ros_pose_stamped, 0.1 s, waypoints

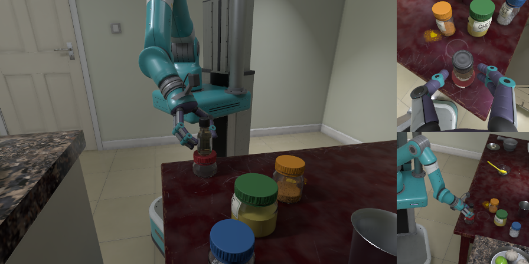R 295 414 845, -7 72 -69, 99 10 1, 49, tips 0 -32 122, 10 31 123, -10 31 123. Camera 581 787 1039, -55 -75 -36, -80 60 -2
pose: {position: {x: 0.2955, y: 0.4137, z: 0.8450}, orientation: {x: -0.615, y: -0.683, z: -0.266, w: 0.289}}
gripper: {position: 0.0494}
thumb: {thumb_x: 0.0000, thumb_y: -0.0324, thumb_z: 0.1218}
index: {index_x: 0.0097, index_y: 0.0314, index_z: 0.1230}
middle: {middle_x: -0.0097, middle_y: 0.0313, middle_z: 0.1228}

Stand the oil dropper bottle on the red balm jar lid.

pose: {position: {x: 0.2980, y: 0.3879, z: 0.8696}, orientation: {x: -0.614, y: -0.682, z: -0.271, w: 0.292}}
gripper: {position: 0.0489}
thumb: {thumb_x: 0.0000, thumb_y: -0.0328, thumb_z: 0.1218}
index: {index_x: 0.0097, index_y: 0.0323, index_z: 0.1231}
middle: {middle_x: -0.0097, middle_y: 0.0312, middle_z: 0.1228}
